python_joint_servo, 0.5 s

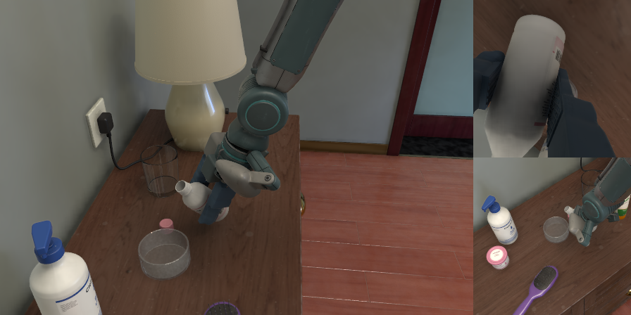R joints -20 54 102 -4 0 -32, 628 218 877, 36 13 -92, -79 58 -23, 45. Torso joints 305. Camera 309 705 1391, 39 -73 -56, -89 -46 -2
arm.servo_j([-0.351, 0.946, 1.789, -0.075, 0.004, -0.551])
arm.gripper.move(0.045)
torso.move(0.305)

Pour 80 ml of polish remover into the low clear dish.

arm.servo_j([-0.307, 0.999, 1.590, 0.184, 0.388, -1.045])
arm.gripper.move(0.043)
